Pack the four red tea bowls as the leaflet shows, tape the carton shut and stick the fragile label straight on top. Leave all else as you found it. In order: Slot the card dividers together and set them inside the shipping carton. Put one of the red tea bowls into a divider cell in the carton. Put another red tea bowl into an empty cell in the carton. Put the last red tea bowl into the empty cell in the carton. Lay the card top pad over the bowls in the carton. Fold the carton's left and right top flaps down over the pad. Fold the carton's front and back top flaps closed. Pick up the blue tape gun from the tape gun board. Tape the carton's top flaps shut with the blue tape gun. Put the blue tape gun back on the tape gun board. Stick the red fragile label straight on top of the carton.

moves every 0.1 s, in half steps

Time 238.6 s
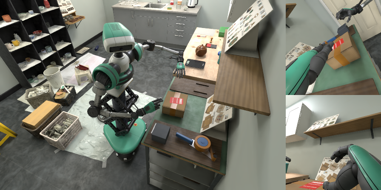C542 R527728476577526558549417474060t515509624i524584625m507584626r490540566l478539560e384737473 L582734571495594466514534593030t556396575i527356597m504347602r483358602l460377585e500683650

done
